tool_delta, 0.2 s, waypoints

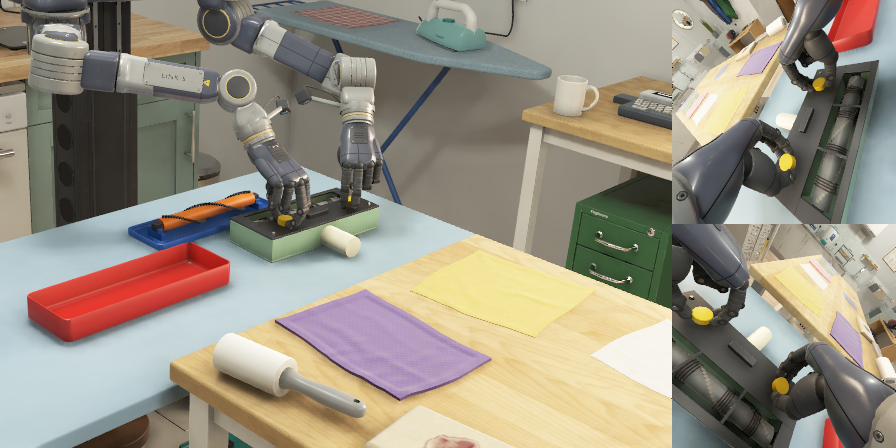R -41 704 1707, -1 100 0, 80 0 -59, 19, tips 16 29 124, 23 63 125, 6 63 125, -9 40 60, -20 39 54. L 72 703 1819, 1 100 0, -11 0 99, 18, tips 14 -29 124, 24 -62 126, 6 -63 126, -10 -40 61, -21 -40 55. Base. Camera 768, 3 38 92, 100 -7 0

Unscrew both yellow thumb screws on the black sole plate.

R499500500500500429485t499514496i499494498m500493497r500501497l500501498 L500501500500500429486t502488497i499507498m500509497r500499496l500499497 B499500500
